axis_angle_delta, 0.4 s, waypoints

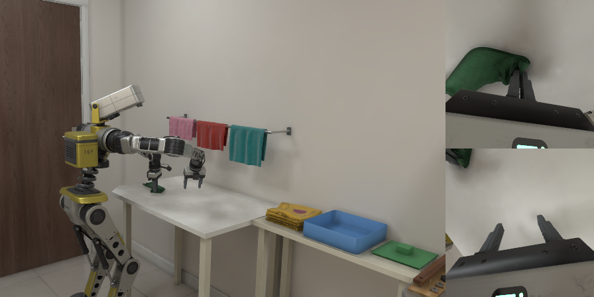R 428 -292 95, 17 39 -91, 91 -42 0, 71. L 375 -12 19, 8 5 -100, -79 -61 -9, 4. Base. Camera -915 -1939 649, 68 72 -16, 73 -68 4

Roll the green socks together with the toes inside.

right position: 0.0 0.0 0.0
left position: 0.4 0.4 2.0; rotation: -0.54 0.77 0.33 6.0; gripper: 0.0
base: 0.0 0.0 0.0
